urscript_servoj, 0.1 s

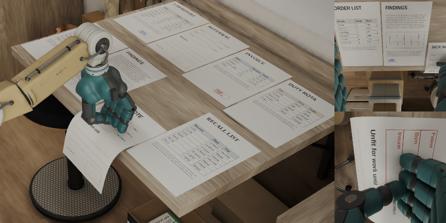R joints 9 20 100 20 -101 6, 465 -335 784, 11 0 -99, 99 1 11, 0, tips 0 9 167, 43 25 184, 14 25 184, -14 25 184, -43 25 184. L joints 79 -8 44 12 -116 120, 638 -49 1089, 0 0 -100, 0 -100 0, 156, tips 0 97 180, 43 -93 183, 14 -93 183, -14 -93 183, -43 -93 183. Torso joints 561. Camera -189 -1362 1728, 52 61 -60, 79 -62 5
servoj([0.1607, 0.3409, 1.7471, 0.3431, -1.7606, 0.1004]) # right
rq_move(255) # right
set_thumb([0.000, 0.009, 0.167]) # right
set_index([0.043, 0.025, 0.184]) # right
set_middle([0.014, 0.025, 0.184]) # right
set_ring([-0.014, 0.025, 0.184]) # right
set_little([-0.043, 0.025, 0.184]) # right
servoj([1.3800, -0.1381, 0.7660, 0.2074, -2.0182, 2.1024]) # left
rq_move(0) # left
set_thumb([0.000, 0.097, 0.180]) # left
set_index([0.043, -0.093, 0.183]) # left
set_middle([0.014, -0.093, 0.183]) # left
set_ring([-0.014, -0.093, 0.183]) # left
set_little([-0.043, -0.093, 0.183]) # left
set_torso([0.561])

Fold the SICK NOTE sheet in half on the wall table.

servoj([0.1660, 0.3398, 1.7272, 0.3510, -1.8154, 0.0974]) # right
set_index([0.043, 0.024, 0.184]) # right
set_middle([0.014, 0.024, 0.184]) # right
set_ring([-0.014, 0.024, 0.184]) # right
set_little([-0.043, 0.024, 0.184]) # right
servoj([1.3813, -0.1382, 0.7648, 0.2076, -2.0177, 2.1027]) # left
